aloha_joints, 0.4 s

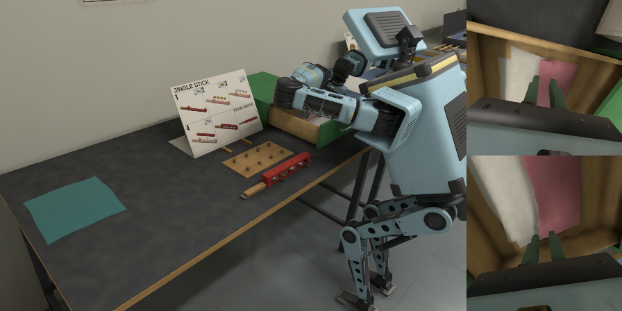R joints 129 33 -92 118 83 -87 -3, 475 -101 98, 23 1 -97, 97 -3 23, 20. L joints 129 30 -92 115 83 -87 -6, 481 88 99, 23 -1 -97, 97 -2 23, 21. Torso joints 336. Base. Camera -331 1393 749, 60 -62 -51, -70 -71 3
[2.257, 0.525, -1.609, 2.014, 1.449, -1.521, -0.096, 0.19, 2.254, 0.568, -1.610, 2.053, 1.447, -1.522, -0.048, 0.18, 0.336, 0.000, 0.000, 0.000]

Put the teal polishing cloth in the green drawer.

[2.345, 0.478, -1.508, 1.807, 1.772, -1.672, -0.246, 0.47, 2.349, 0.527, -1.517, 1.856, 1.774, -1.659, -0.197, 0.46, 0.334, 0.000, 0.000, 0.000]
